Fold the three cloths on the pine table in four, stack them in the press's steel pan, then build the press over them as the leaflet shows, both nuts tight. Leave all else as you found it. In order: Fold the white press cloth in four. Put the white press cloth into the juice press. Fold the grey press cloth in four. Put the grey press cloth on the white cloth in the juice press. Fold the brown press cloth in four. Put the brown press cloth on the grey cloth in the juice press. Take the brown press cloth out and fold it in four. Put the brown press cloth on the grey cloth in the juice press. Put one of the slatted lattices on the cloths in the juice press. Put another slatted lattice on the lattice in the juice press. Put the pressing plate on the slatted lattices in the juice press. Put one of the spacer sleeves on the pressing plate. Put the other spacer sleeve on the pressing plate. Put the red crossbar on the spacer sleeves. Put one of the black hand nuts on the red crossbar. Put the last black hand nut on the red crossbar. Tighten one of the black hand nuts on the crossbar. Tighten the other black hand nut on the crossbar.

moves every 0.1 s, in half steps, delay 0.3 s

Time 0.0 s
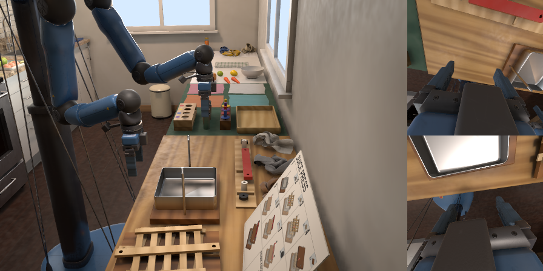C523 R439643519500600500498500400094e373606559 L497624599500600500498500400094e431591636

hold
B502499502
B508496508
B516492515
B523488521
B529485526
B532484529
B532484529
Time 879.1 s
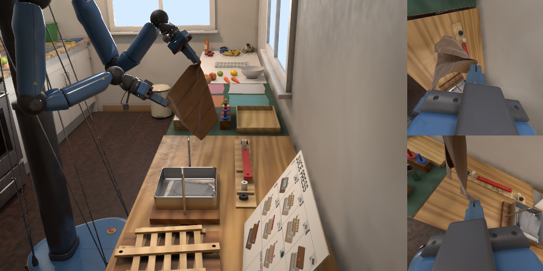C523 R457617607582557508536460416002e346594554 L489580634565573479565433465002e395590663

R492484477474484514500 L487522515472500508500
R496484479476482512500 L486522517474504508500
R500482480477480511500 L480522517479508510500
R502482479476478509500 L474522517480510511500
R502482479477476508500 L471522516480510511500
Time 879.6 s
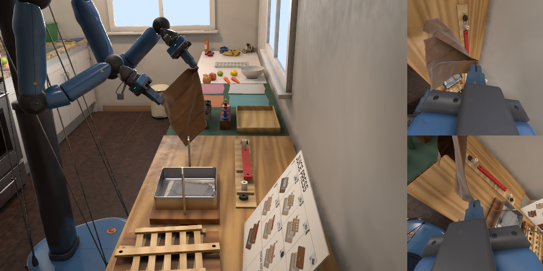C523 R453612601572570505555448434002e347594556 L486586638560569459571430487002e388593670

R505480479477476508500 L466522516481510510500
R506480477476478509500 L462522515481510510500
R507480479477478511500 L459520515480510511500
R512480480479476510500 L456520515480510511500
R514480480479478510500 L454520516481510510500
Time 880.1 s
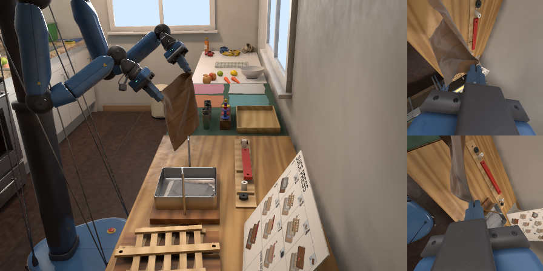C523 R454607595564577504572442461002e350595560 L478592643549564441576435494002e381594674

R514482480480480508500 L457518513483510508500
R514484483481482507500 L460516511486508508500
R513486488486486505500 L469512508490506507500
R510488490490490504500 L477508505491506506500
R506494494494496503500 L489504503
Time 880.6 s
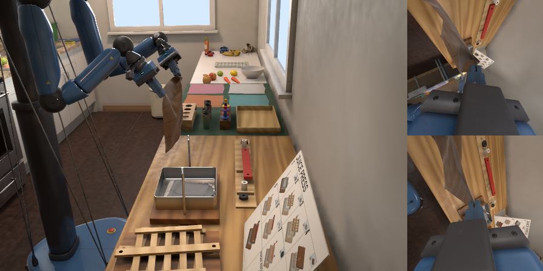C523 R458602589556583500582444491002e362596566 L465598647537555425582442498002e371596675

L496502501
hold
hold
hold
hold
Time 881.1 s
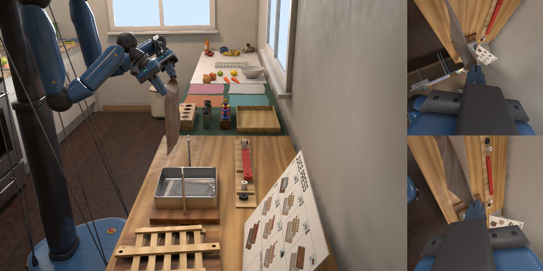C523 R459600588554584498584446497002e365596567 L462599648534553422583444498002e370596675

hold
hold
hold
R500500500500498500500
hold
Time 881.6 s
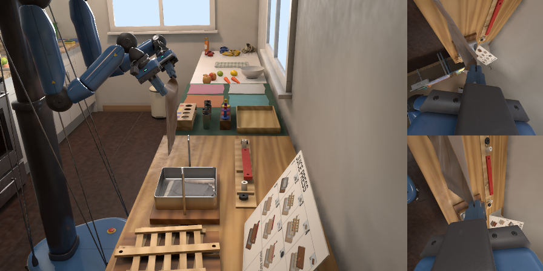C523 R459600588554584498584446497002e365596567 L462599648534553422583444498002e370596675

hold
hold
hold
hold
hold
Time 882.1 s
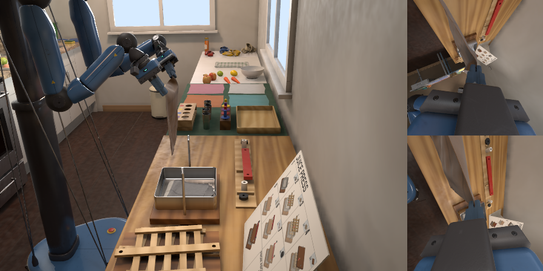C523 R459600588554584499584446498002e365596567 L462599648534553422583444498002e370596675

hold
hold
hold
hold
hold
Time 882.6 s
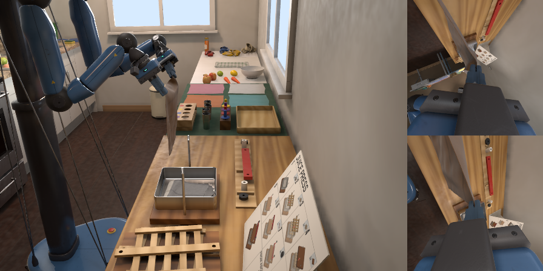C523 R459600588554584499584446498002e365596567 L462599648534553422583444498002e370596675

hold
hold
hold
hold
hold
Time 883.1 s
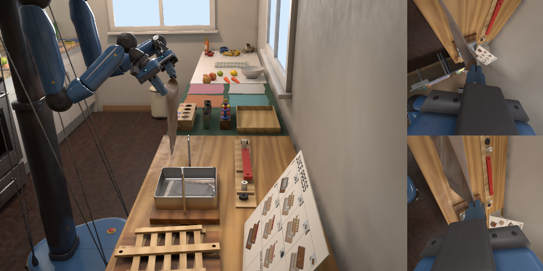C523 R459600588554584499584446498002e365596567 L462599648534553422583444498002e370596675

hold
hold
hold
hold
hold
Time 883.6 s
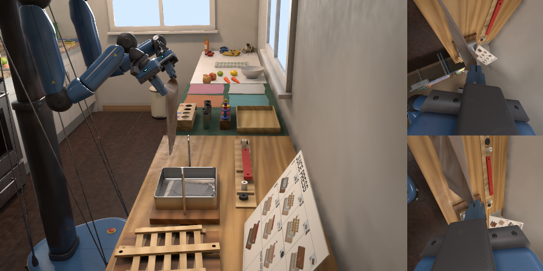C523 R459600588554584499584446498002e365596567 L462599648534553422583444498002e370596675

hold
R483504500 L484504501
R467510501500500497500 L466510502
R458514502501500496500 L453516503500500497500
R453516501501498496500 L449518502
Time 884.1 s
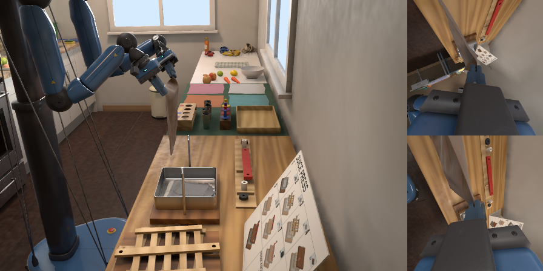C523 R458601588554584499584446498002e364596567 L461600648534553422583444498002e369596675

R459520501503498494500 L455522502500500497500
R470524501504500496500 L466526502500500497500
R486528500 L484530501
R500532500501498501500 L500532500500500503500
R511534500500498506500 L513534502500500506500
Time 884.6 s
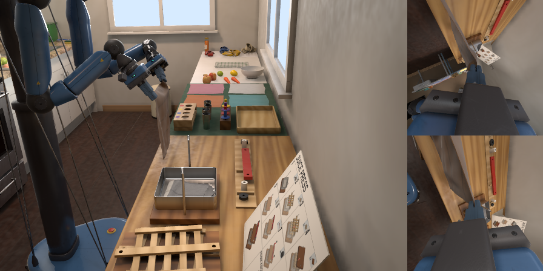C523 R448605588558582501582442497002e351595562 L450605648535552422582442498002e357596672

R520534500500500508500 L520534500500500508500
R524532499500500508500 L524532499500500508500
R527528499501500507500 L527528499501500507500
R533522499501500507500 L534522501501500507500
R540518498500500508500 L541520499501498510500
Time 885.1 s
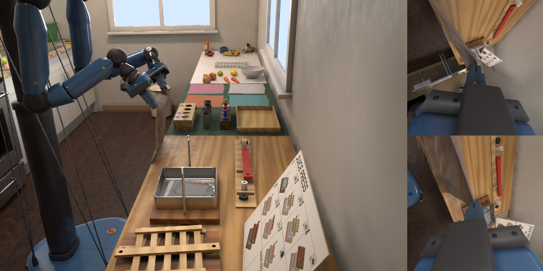C523 R451615588554584502584446497002e349595561 L452614648532554422584446498002e358596672

R548516498500500508500 L548518498501498510500
R554516498500500508500 L551516498500500508500
R554516498500500508500 L552516500500500508500
R551516498500500508500 L552516500501500510500
R547516499500498508500 L550516499501500510500
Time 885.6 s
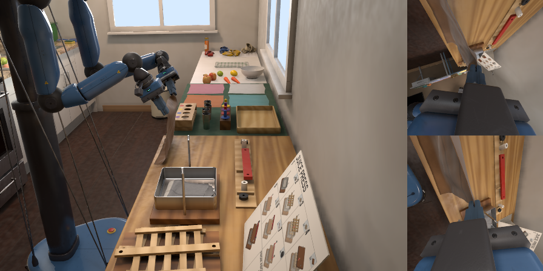C523 R461620588548588502588452496002e359596565 L463620648528556422588452498002e367596675

R547516499500498508500 L548516498501500507500
R548516498500500508500 L548516498501498507500
R548516498500500508500 L547516499500498508500
R545516498500500508500 L547518499500500508500
R545518498500500508500 L544518499503500509500
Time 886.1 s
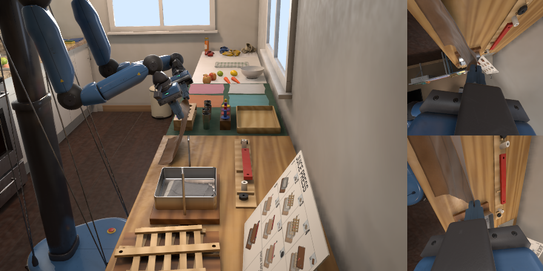C523 R477626588539592502592461497002e379594570 L478625648523559423592461497002e386593678

R542518498501500507500 L541518499503500509500
R540518498501500507500 L541520499501500507500
R540520498501500507500 L541520499500498506500
R538520499500500506500 L538520499500498506500
R533520499500500506500 L533518499501500507500
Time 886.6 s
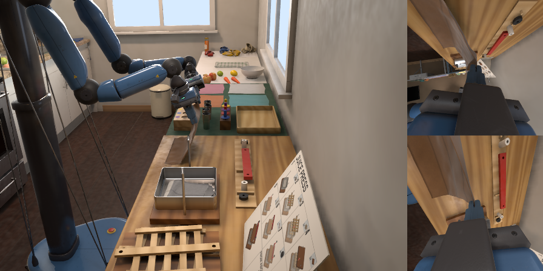C523 R488631587532595503595468497002e390591571 L489630647518561423595468497002e399589680

R527516499500500506500 L528516501
R521512499 L521514499501500504500
R514508500500500503500 L516510499
R506504500
hold
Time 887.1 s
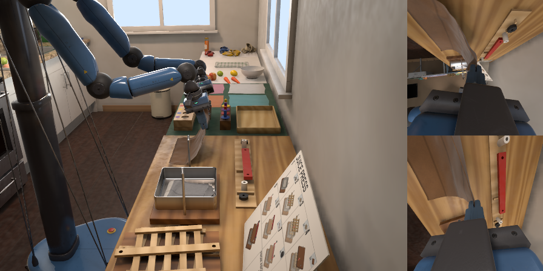C523 R498636587527596503596473497002e403586573 L499636647515562423596474497002e414580681

hold
hold
hold
hold
hold
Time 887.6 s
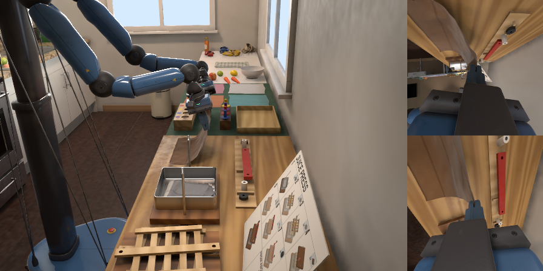C523 R499637587526597503597474497002e405585573 L500636647515562423596474497002e415579681

hold
hold
hold
hold
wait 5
R496508499500502494500 L500508500500500497500
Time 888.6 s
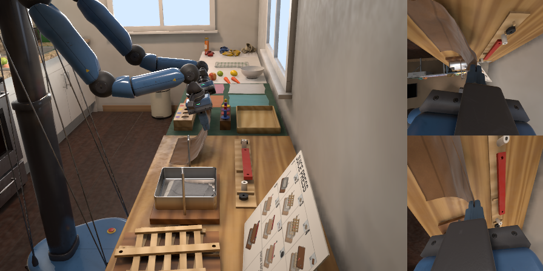C523 R499637587526597503597474497002e405585573 L500636647515562423596474497002e415579681

R492518497500504489500 L499520499502502493500
R486526497499504484500 L496526499502504490500
R480528497498504480500 L492528500502504487500
R476526498498504477500 L487528501503502486500
R469522499499504479500 L482524501505500485500
R463518502499502482500 L469518502505500485500
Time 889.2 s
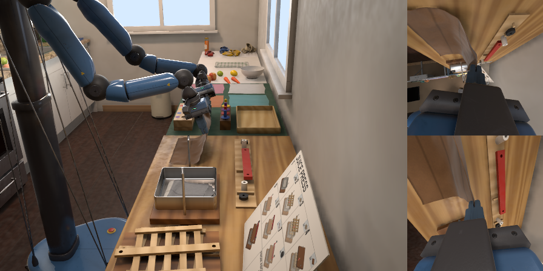C523 R497642586535594502594465494002e399588572 L500641647517562423595468495002e415579681

R460516502499502484500 L459516504505498485500
R459516504500500486500 L456516503503498486500
R459518504500500489500 L458518502502498490500
R459522504500500492500 L459520504503498492500
R460524502499500493500 L459522504504498493500
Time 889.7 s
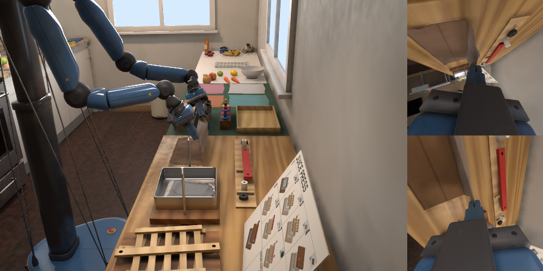C523 R487647587551586499586449493002e381594570 L492647648526562426589455493002e403587680

R460524502499500493500 L462524504503498494500
R462526504500500494500 L463526502503498494500
R465528504500500494500 L463528502503498494500
R469530502500500494500 L467530504504498493500
R470534501 L472534502504498493500
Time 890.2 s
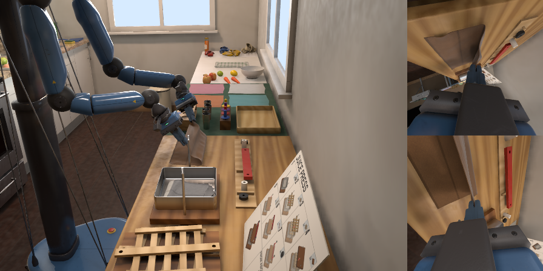C523 R476654587557582499582443493002e367596567 L481653648531562428586449494002e388592678

R472536502499500496500 L472538502504496496500
R474538502 L474540502504496496500
R477540502501500496500 L477538502504496496500
R482536501500500494500 L482536501504496496500
R484530501500500494500 L486532500506498494500
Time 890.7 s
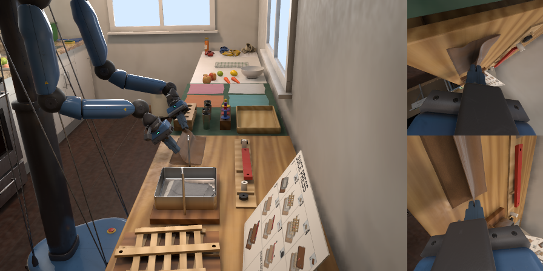C523 R467664588561579498579439493002e358596565 L472664649537563432583444494002e378595676

R490524501499500496500 L490524501504498496500
R494520500500500497500 L493518501501498496500
R497510500 L497510500
hold
hold
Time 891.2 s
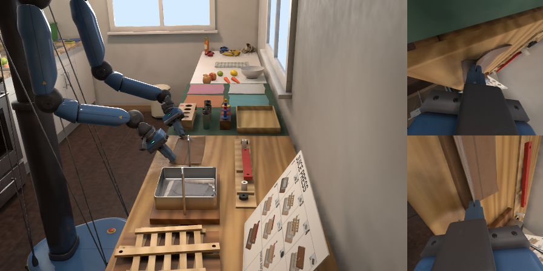C523 R464672588564577498577436493002e356596564 L468671649541564435581442494002e375595676

hold
R497500500 L496500501
R497500500499500499510 L493500501500500500510
R497500500499500499505 L494500500500500500505
R497498500500500500511 L497500500500500500511
L497498500
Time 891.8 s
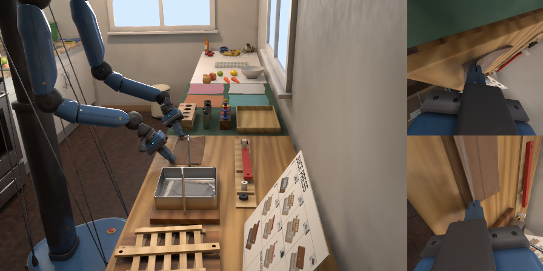C523 R463673588564576499576436493002e356596564 L467672649542563435581441494002e374595676

R500498500500500500516 L499498501500500500514
R500496500 L499498501
R497496500 L497498503
R492492500 L493494507
R484486501 L488488514
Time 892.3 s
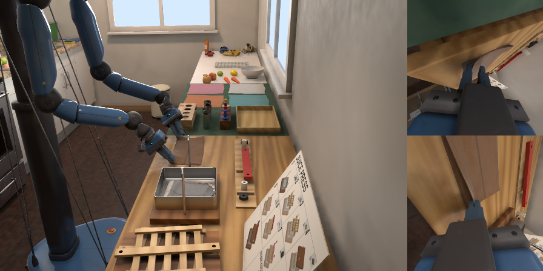C523 R463672588564577499576436493004e356596564 L467672649542563435581441494017e374595675

R482480501 L484484518
R480476500 L484480518503500500503
R484472498506502506500 L488474514511500500500
R487472498510502513503 L491472511518500502505
R493468498510502513500 L496468510521500502500
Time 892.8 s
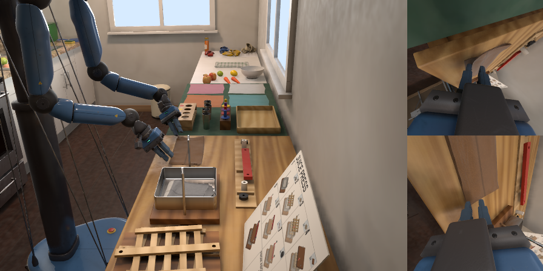C523 R459668588564576499576436493018e351595562 L464668653542564435581441494018e369596675

R496468499510502510504 L497466506521500502505
R497474497508502509500 L499470504517500500500
R497480497506502509500 L500476503511500500500
R499488499 L500488503507500502500
L500496500
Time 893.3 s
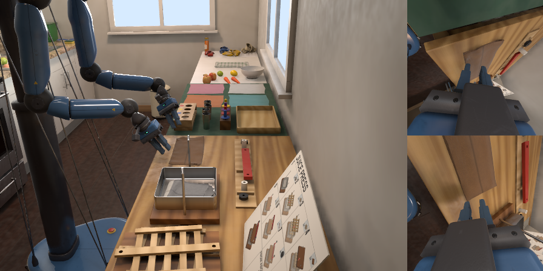C523 R457660588557582504582444487022e349595562 L462661655541575447581444484023e363596673

hold
L500500500
R499498499 L500500500
R496492493504506501500 L501498499504504499500
R495484486507512504504 L504494499508510500504
R492478480510518507500 L507492499513516499500
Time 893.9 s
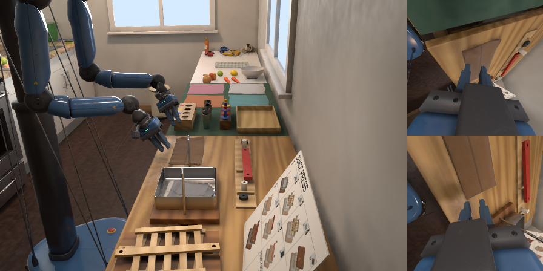C523 R456658588554584505583447485022e349595562 L462658656540577451582446481023e361596673

R491474476511524509507 L508492500516522499506
R489472472513526510500 L511490500518524499500
R489470466514528512510 L511490500520524500500
R488470464515528513500 L511490500521524499500
R488470464514528512504 L511490500521526499505
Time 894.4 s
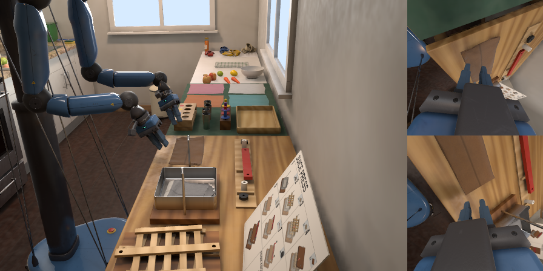C523 R454654583551586504583452470022e347595562 L463657656535581454578447467029e365596674

R488472462514530512500 L513492499520526500500
R488474462514530512503 L511494500520524500500
R488476462514528512500 L511494500520524498500
R489478460514528512500 L513496499520526498505
R489480457513530510500 L513496499518526502500
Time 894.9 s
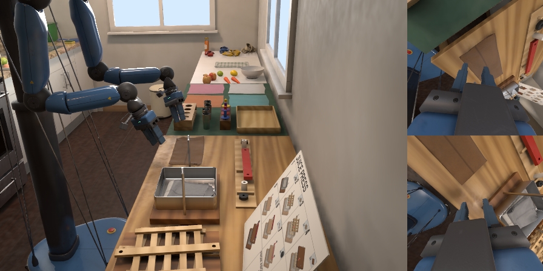C523 R451645573542591504575468443036e347595565 L467655656525589463567456440034e372596674

R488482456510530510503 L511498500517526503503
R488482453507532510500 L513500499514528503500
R490482452505532511500 L513500499514528503503
R488484450505532511500 L511498497514528503500
R488484447504532510500 L511498497513528504500
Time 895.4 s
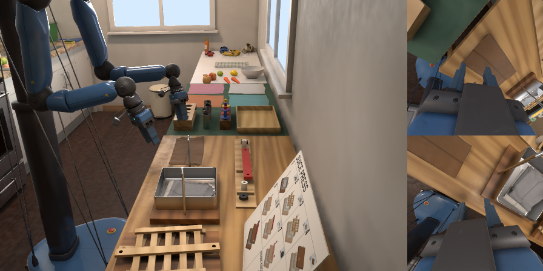C523 R448639561533594505556484419042e350595567 L470654656517595475547470417042e382594673

R490484446504532510500 L513500499513528504500
R488486445505532511503 L511500497514528506505
R490488443505532511500 L513498496514528506500
R490488443504532510504 L513498496513528504500
R488490447503528509500 L511500497511526503500
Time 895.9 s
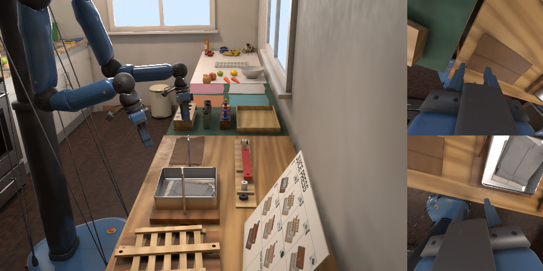C523 R445634546524597501529494405042e357596567 L474654655507599484523483404050e391592671

R489492455503524509500 L510500499510522504503
R494494465503520506500 L507498499508516503500
R495496474503514506500 L504498499506512500500
R497496486 L503500500503506500500
hold
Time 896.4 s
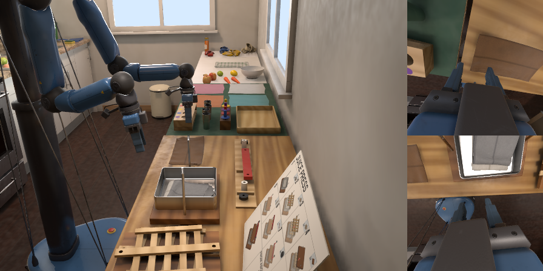C523 R442632532516599500503499400046e364596565 L477654654500600495499495400053e398589668

hold
hold
hold
L499500501 B500499500
R500500500500502500500 L499500504 B500498500
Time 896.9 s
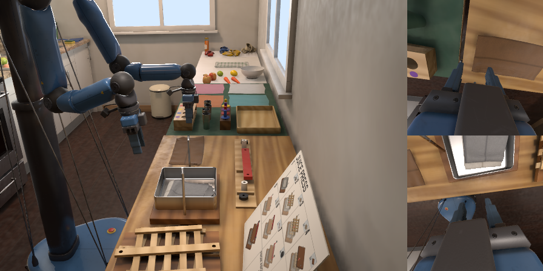C523 R441631529514599500498500400046e365596564 L478654654500600497495497400053e399589668

L499498504 B501498500
L500498506 B501497500
L500500508 B501496500
L497500508 B501495500
R499500499 L497500508 B501495500
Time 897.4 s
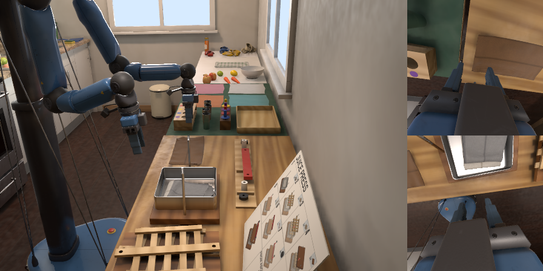C523 R442631529514599500498500400046e365596563 L478653654500600496495496400053e399589668

L497500511 B501494500
L497498514 B501494500
L497498514 B502493500
L497500517 B502492500
L495500518 B502491500
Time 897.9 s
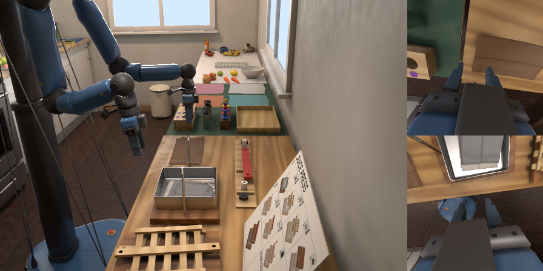C523 R442631526514599500498500400046e365596561 L478654654500600496495496400053e399589666

L495500518 B502491500
L495500518 B502490500
L495500521 B502489500
L497498523 B502489500
L497498523 B503489500
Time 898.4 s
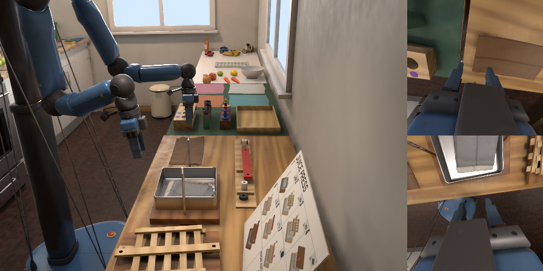C523 R443632520514599500498500400046e367596555 L478654654500600496495496400053e398590662

L495500524 B503488500
L495502527 B503487500
L495500527 B503487500
L492498527 B503487500
L494500528 B503486500
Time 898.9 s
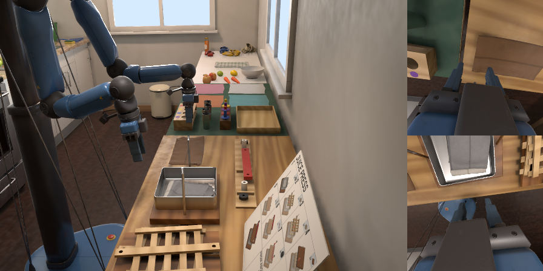C523 R445631514514599500498500400046e368596548 L478654655500600496495496400053e398590658

L495500530 B503485500
L495498530 B503485499
R500500500 L494498531 B503485500
L494500531 B503485500
L494500531 B503484500
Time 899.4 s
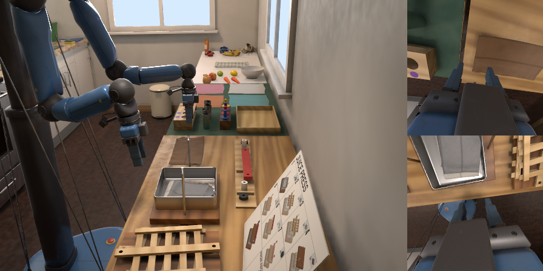C523 R446631507514599500498500400046e369596542 L478654655500600496495496400053e398591653

L492500532 B504484500
L492500532 B504484500
L494500531 B504484500
L494500534 B503483500
L492500535 B503483500
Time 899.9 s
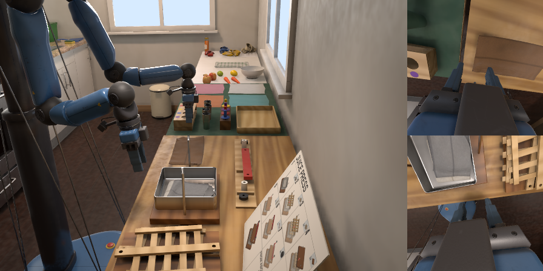C523 R448631498514599500498500400046e371596533 L478654655500600496495496400053e399591647

L492498532 B504484500
L492498532 B504484500
L494500534 B504483500
L495500535 B504483500
L494500534 B504483500
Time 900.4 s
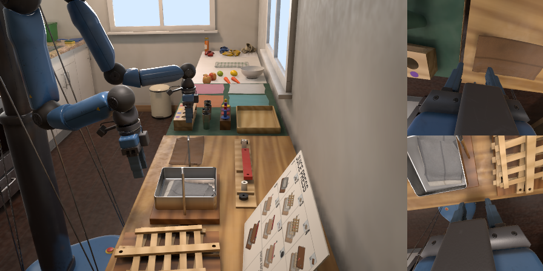C523 R449631489514599500497500400046e373596524 L478653655500600496495496400053e400591640

L494500534 B503483499
L492498532 B503484500
L492498532 B503484500
L494500534 B504484500
L495500532 B504484500
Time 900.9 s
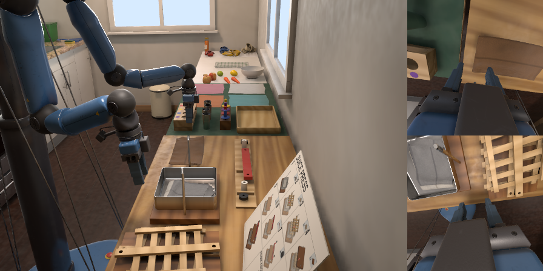C523 R451632479514599500497500400046e375596515 L478654655500600496495496400053e402591633

L495500532 B503485500
L494500531 B503485500
L492498530 B504485500
L492498530 B503485500
L494500528 B503486500
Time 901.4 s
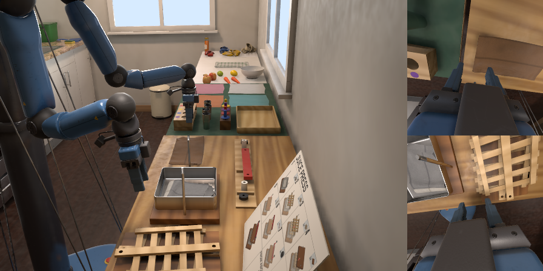C523 R453632470514599500497500400046e376596506 L478654655500600496495496400053e404591627

L495500527 B503486500
L497500528 B503486500
L495500527 B503487500
L494498525 B503488500
L495500524 B502488500
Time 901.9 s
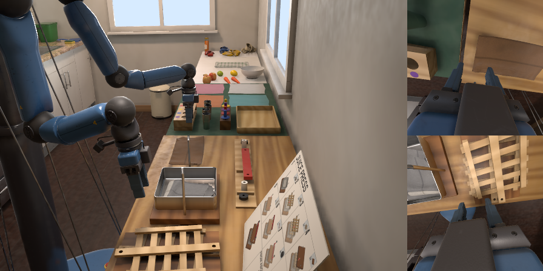C523 R455631462514599500497500400046e378596498 L478654655500600496495496400053e406590622

L495500524 B502488500
L494498523 B503489500
L495498521 B503490500
L498500518 B502491500
L498500518 B502491500
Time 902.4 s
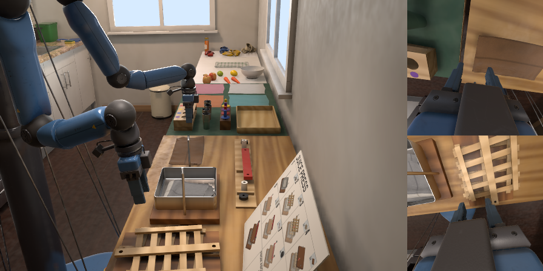C523 R456631455514599500497500400046e379596491 L478654655500600496495496400053e408589618

L495500518 B502492500
L495500515 B501492500
L496500513 B501493499
L496498513 B501494500
L497498511 B501495500
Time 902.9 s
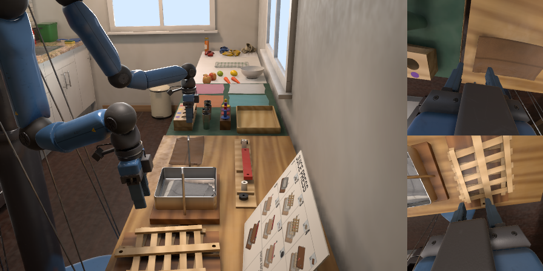C523 R457632451514599500497500400046e380596486 L478654655500600496495496400053e411588615

L498500510 B501495500
L500500508 B501495500
L500500508 B501496500
hold
L499498504 B501498500
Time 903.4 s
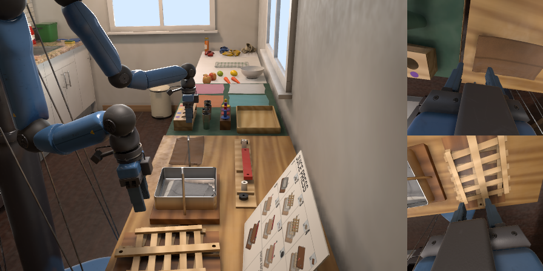C523 R457631447514599500497500400046e381596482 L478654655500600496495496400053e412588613

hold
hold
hold
hold
hold
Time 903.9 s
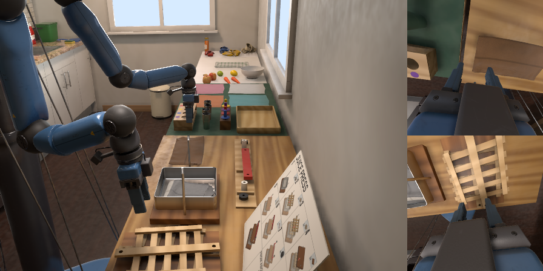C523 R458632446514599500497500400046e381596481 L478653655500600496495496400053e412587612

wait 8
L500514497
L499530493
L500542489
L500548489
L500548489497500500500
